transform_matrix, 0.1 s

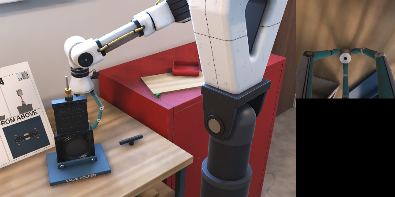R 580 32 19, 0 0 -100, -98 22 0, 38, tips 0 -25 199, 22 13 199, -22 13 199. Camera -363 602 691, 65 -61 -46, -69 -73 -1
matrix: -0.217 -0.976 -0.001 0.580 -0.976 0.217 0.003 0.032 -0.003 0.001 -1.000 0.019; gripper: 0.038; thumb: 0.000 -0.025 0.199; index: 0.022 0.013 0.199; middle: -0.022 0.013 0.199

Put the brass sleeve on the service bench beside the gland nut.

matrix: -0.217 -0.976 -0.001 0.580 -0.976 0.217 0.003 0.031 -0.003 0.001 -1.000 0.025; gripper: 0.039; thumb: 0.000 -0.026 0.200; middle: -0.023 0.013 0.199
